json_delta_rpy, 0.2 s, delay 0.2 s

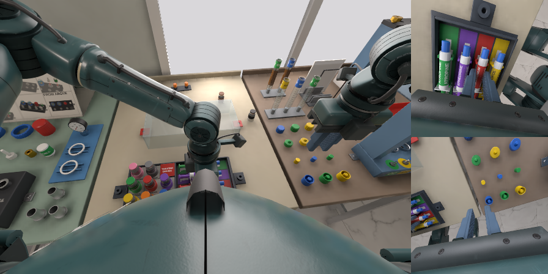R 328 -264 996, 0 0 -100, 2 -100 0, 22. L 283 0 881, -15 -2 -99, -98 -12 15, 15. Base. Head 0 52. Camera 105 0 1313, 62 0 -79, 0 -100 0

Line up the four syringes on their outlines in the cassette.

{"left": {"position": {"x": -0.1, "y": 0.9, "z": 0.4}, "grip": 0.28}}
